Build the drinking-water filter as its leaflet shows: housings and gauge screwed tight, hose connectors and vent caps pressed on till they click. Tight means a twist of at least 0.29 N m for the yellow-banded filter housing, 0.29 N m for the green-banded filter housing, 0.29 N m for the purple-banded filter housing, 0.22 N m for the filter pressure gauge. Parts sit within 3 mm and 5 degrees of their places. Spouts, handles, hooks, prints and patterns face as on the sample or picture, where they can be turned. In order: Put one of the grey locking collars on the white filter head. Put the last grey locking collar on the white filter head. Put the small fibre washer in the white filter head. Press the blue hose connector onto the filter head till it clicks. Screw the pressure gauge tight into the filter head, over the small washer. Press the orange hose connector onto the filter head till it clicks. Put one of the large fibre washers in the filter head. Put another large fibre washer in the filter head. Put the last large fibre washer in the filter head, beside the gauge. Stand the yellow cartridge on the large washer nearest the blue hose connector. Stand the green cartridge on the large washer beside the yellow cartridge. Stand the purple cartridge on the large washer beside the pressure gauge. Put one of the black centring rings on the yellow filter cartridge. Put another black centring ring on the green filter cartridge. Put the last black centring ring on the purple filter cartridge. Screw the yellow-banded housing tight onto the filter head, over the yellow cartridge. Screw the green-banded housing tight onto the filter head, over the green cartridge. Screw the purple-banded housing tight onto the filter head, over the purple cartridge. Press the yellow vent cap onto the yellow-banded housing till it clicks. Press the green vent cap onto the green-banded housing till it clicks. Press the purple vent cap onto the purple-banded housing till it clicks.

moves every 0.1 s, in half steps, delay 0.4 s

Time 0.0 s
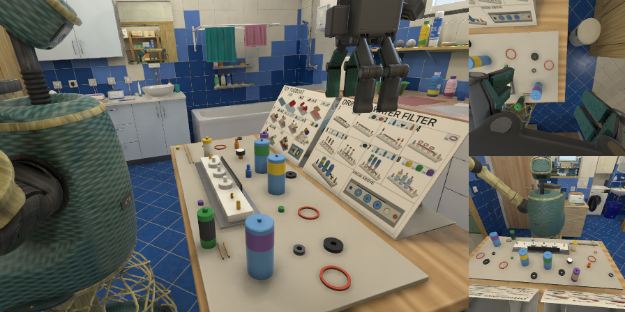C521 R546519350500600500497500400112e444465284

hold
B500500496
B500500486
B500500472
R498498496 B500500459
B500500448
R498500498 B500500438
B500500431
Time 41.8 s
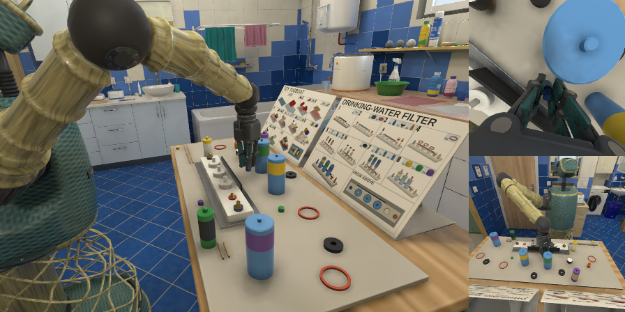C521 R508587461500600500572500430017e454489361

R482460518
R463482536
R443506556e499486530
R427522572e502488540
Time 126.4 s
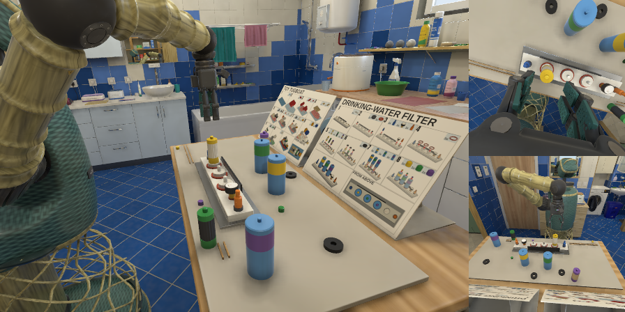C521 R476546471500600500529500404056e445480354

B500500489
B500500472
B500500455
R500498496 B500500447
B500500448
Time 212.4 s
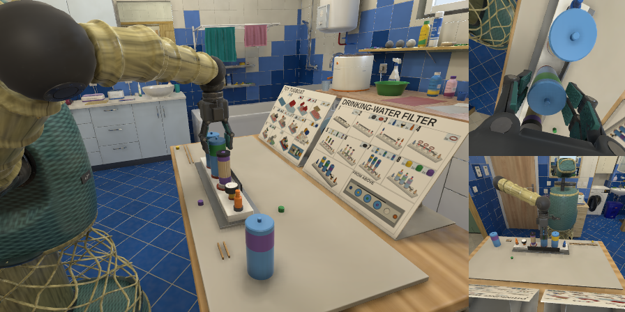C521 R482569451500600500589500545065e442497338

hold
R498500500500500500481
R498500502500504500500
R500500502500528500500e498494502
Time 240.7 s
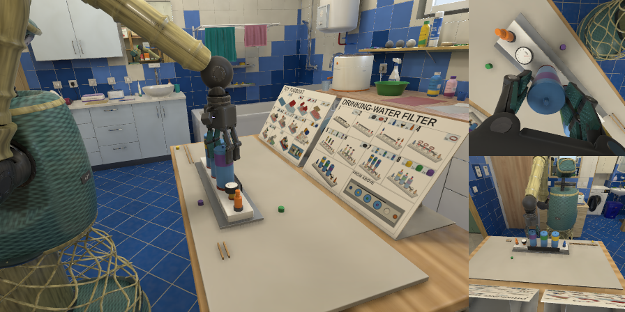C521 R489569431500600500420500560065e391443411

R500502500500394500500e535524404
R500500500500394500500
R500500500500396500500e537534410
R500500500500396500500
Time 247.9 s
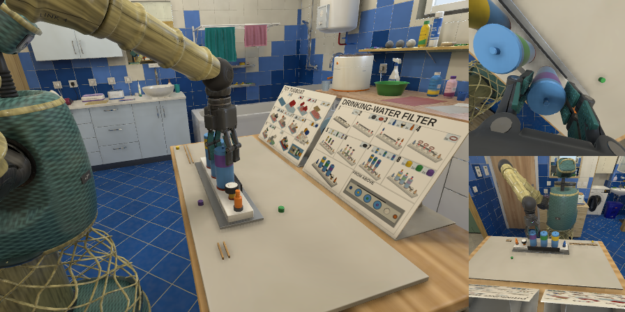C521 R488570431500600500575500434054e419469341

R500500500500608502500e468450565
R500500500500610500500
R500500500500608500500e465454576
R500500500500608500500
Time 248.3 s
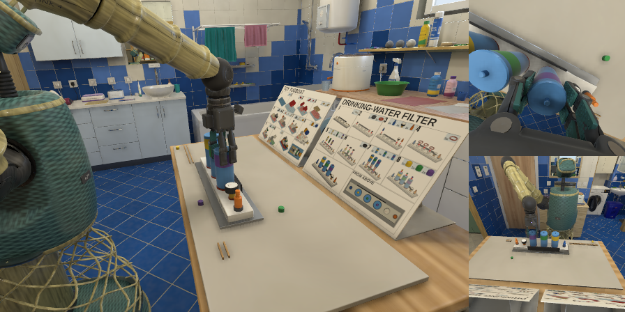C521 R488570431500600500536500407053e416464347

R500500500500608500500
R500500500500608500500e465466592
R500500500498608500500
R500500500498608500500e466476600
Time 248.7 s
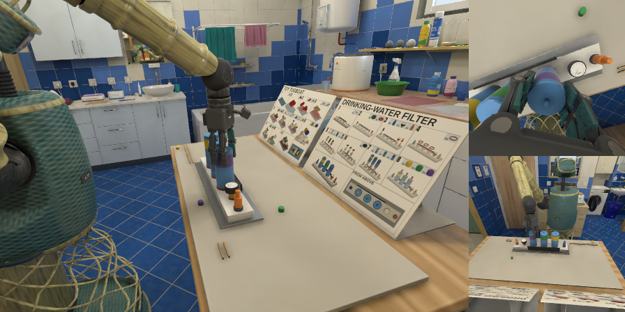C521 R488570431500600500456500410053e409454361

R500500500498608502500
R500500500498608502500
R500500500498608502500e471494607
R500500500498602502500
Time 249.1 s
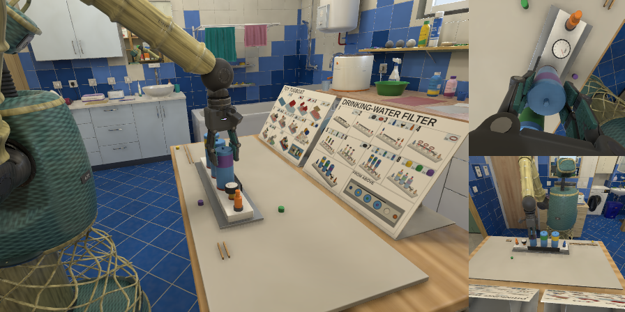C521 R489570431500600501405501470053e401446380

R500500500498584502500
R500498500498562502500
R500498500500542500500e492504539
R500498500500528500500
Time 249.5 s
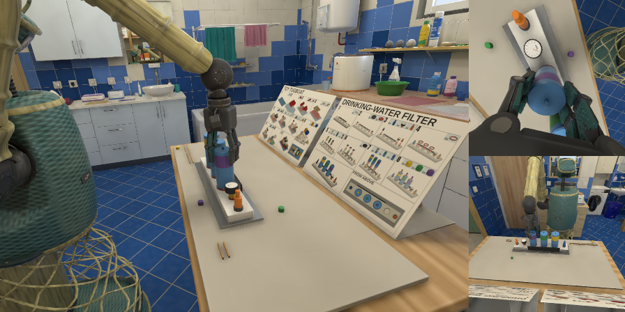C521 R489571431501600501413500548053e394443402

R500498500500518500500
R500498500500514500500
R500498500500512500500
R500498500500514500500
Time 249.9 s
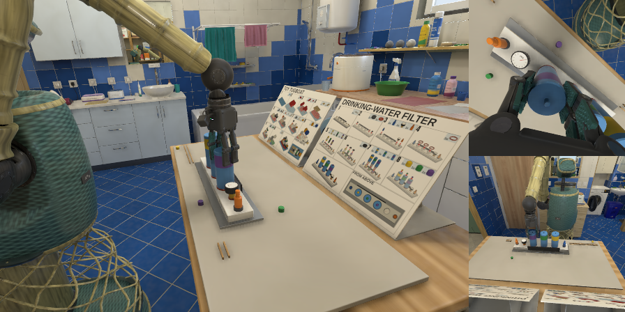C521 R489571430500600500441500581053e390444416

R500498502500514500500
R500498502500514500500
R500500500500500500500
hold
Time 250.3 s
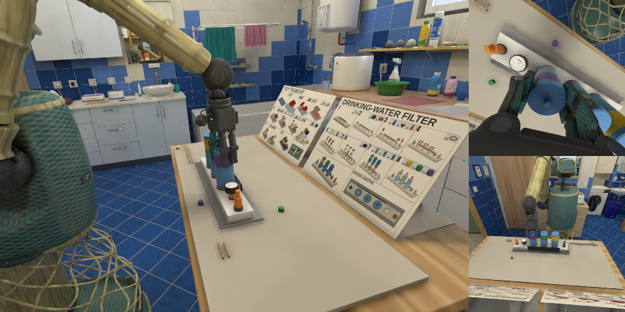C521 R489571430500600500449500586053e390444420

hold
hold
hold
R500500500500504500490
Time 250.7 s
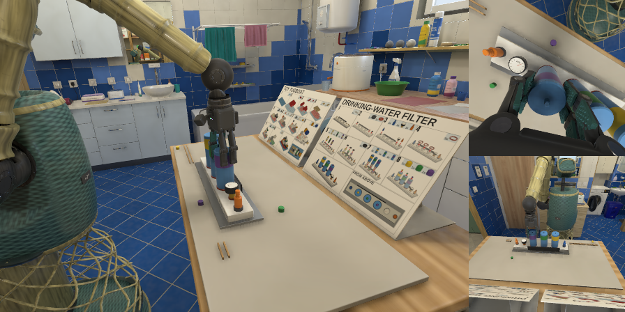C521 R489571430500600500453500588053e389445421

R500500500500512500500
R500500500500522500500
R500500500500530500500
R500500500500532500500
R500500500500528500500
hold
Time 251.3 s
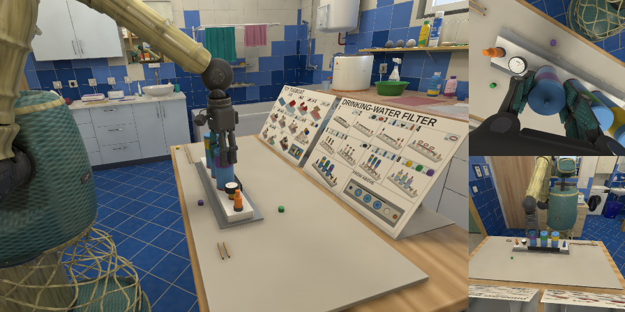C521 R489571430500600500455500589053e389445422

R500500500500512500500
hold
hold
R500500500500510500514
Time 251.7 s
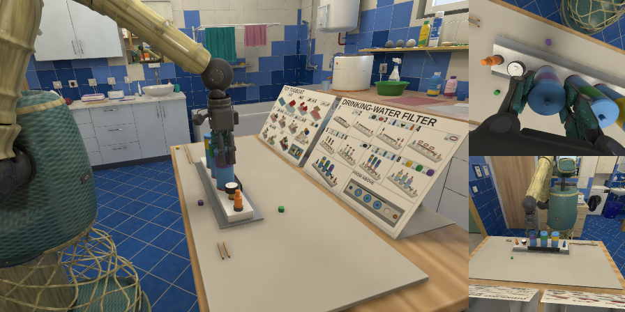C521 R489571430500600500469500595053e388446426

hold
hold
hold
hold
hold
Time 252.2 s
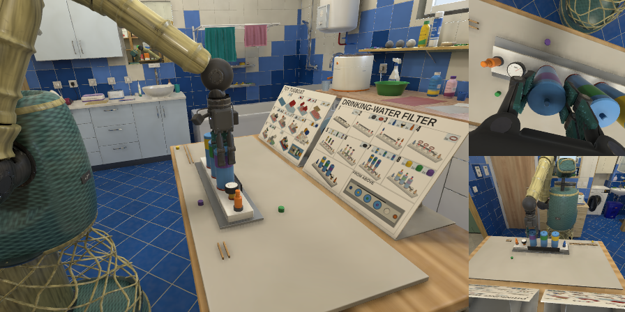C521 R489571430500600501471500596058e388446427

R500484500
R500464502
R496434504e467486491
R493410509500496500500e455480488
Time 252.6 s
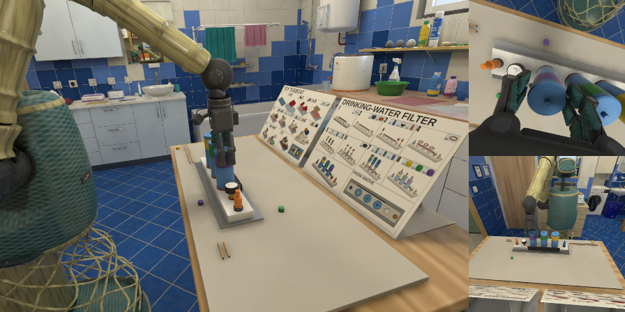C521 R489571430500600500474500597067e388446428

R486396521500484500500e448478485
R476402537500468500500e448478481
R464430560500448500500e453480475
R454464579498430500500e466482463
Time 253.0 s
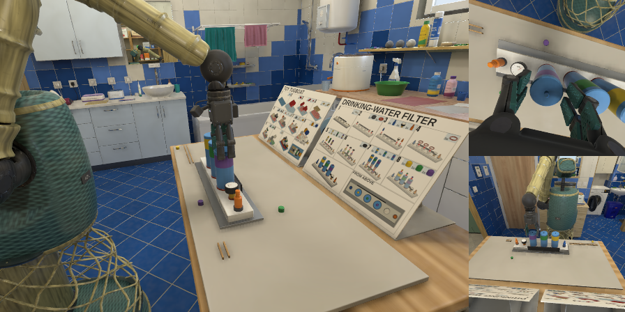C521 R489563431500600500474500597067e384445427

R445502596498416500500e485484451
R438528607500408502500e503488451
R435542609500404502500e516496460
R437550611500402500500e539502450
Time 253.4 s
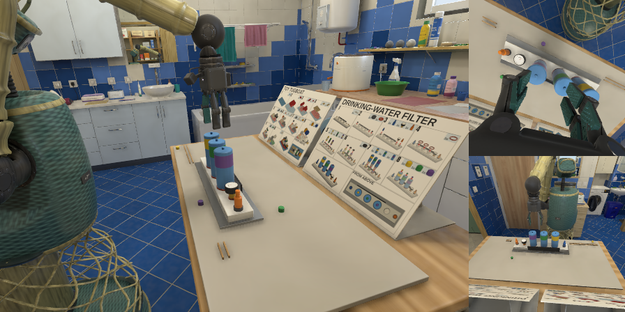C521 R483544439501600500452500588067e373440423

R436552609502402500500e563508443
R438550607502402502500e567512463
R436552609502402502500e565520489
R435554611500402502500e567526505
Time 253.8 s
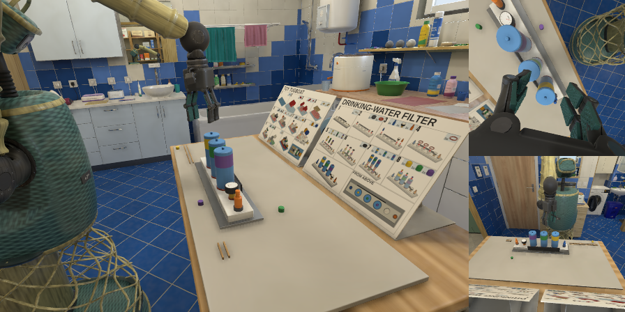C521 R471547460500600499408501540067e371437415

R435554609500402502500e570530515
R436552607502402502500e573534525
R436554609502402502500e574540535
R437554611502402500500e573548545
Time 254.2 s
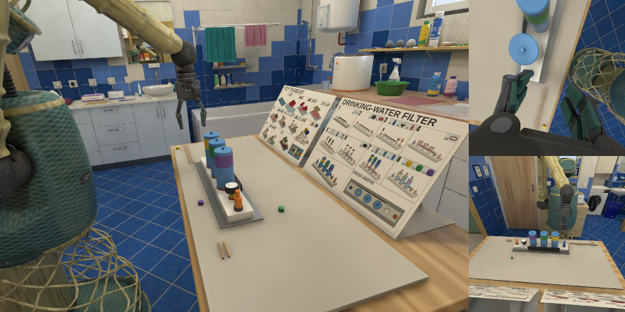C521 R457558483501600499405500468067e384440409

R437556611502400500500e572554555
R436554607500404502500e568558562
R440558600500414502500e561562568
R445562592502424500500e555564567
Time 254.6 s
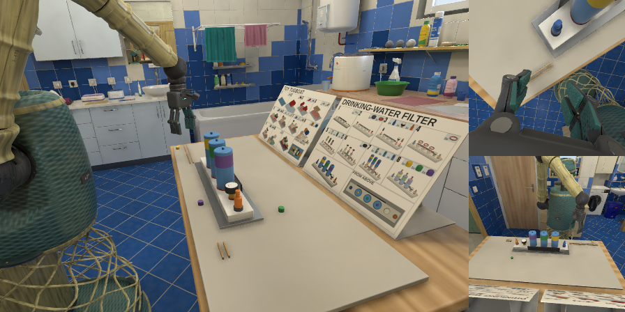C521 R443569506500600499451499413067e398447415

R457560573502442500500e561568550
R469554551502462500500e556562537
R483542530502480502500e541546524
R489528515e525530514
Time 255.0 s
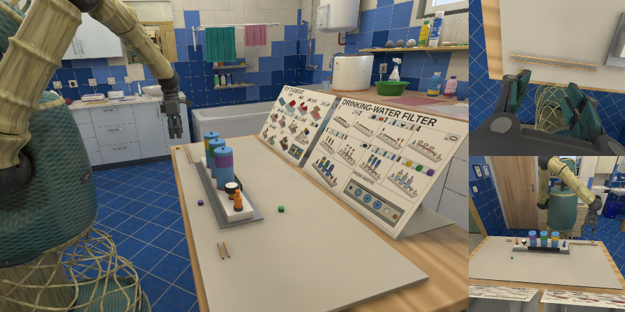C521 R429581529500600499520499402067e412459429

R495512507e515514505
Re506504499
R500500500500500500500
hold
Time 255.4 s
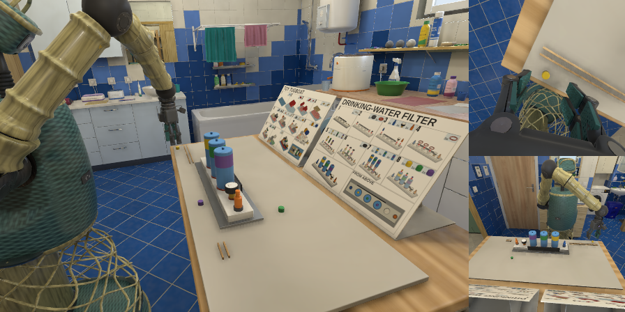C521 R422592541500600500549500413067e422471438

R500502500500500500468
R502514500
R502526500
R502530500e513518507
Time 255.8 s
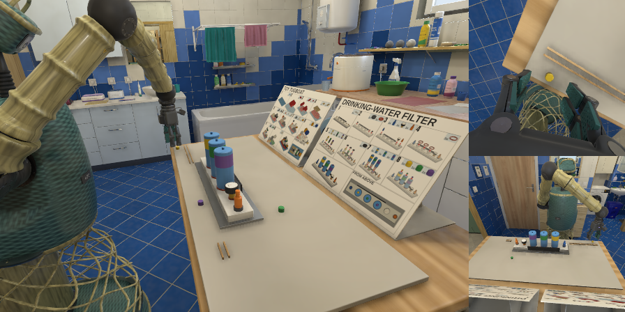C521 R421593542500600500550500413067e424473438

R500524500e518522502
R500514500e514514501
Re504502500
hold
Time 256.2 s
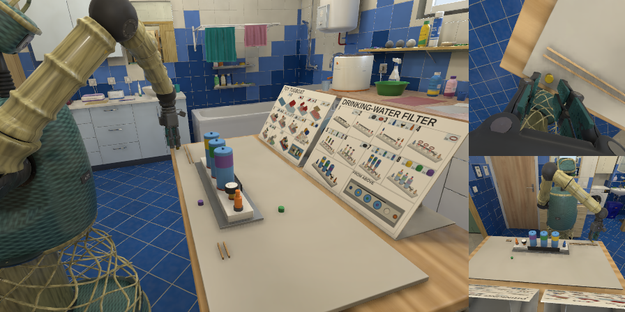C521 R422596542500600500550500413036e424474439

hold
R500500498500500500474
hold
R500498500
